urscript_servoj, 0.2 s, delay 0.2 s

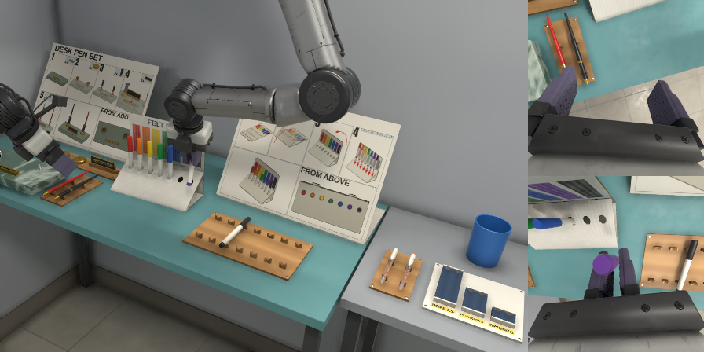R joints -13 32 -74 116 -24 -77 85, 100 -98 154, 34 1 -94, -8 -100 -3, 12. L joints 6 49 -120 110 -59 -63 97, -7 189 149, 46 -38 -80, -64 -77 0, 94. Torso joints 623. Base. Camera -965 -429 689, 88 13 -46, 18 -98 7
servoj([-0.2336, 0.5624, -1.2874, 2.0223, -0.4247, -1.3474, 1.4895]) # right
rq_move(223) # right
servoj([0.1099, 0.8536, -2.0942, 1.9266, -1.0378, -1.1008, 1.6995]) # left
rq_move(1) # left
set_torso([0.623])
set_base([0.000, 0.000, 0.0000])

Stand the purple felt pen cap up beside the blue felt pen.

servoj([-0.1645, 0.4010, -1.3558, 1.7908, -0.7760, -1.3150, 1.5835]) # right
rq_move(255) # right
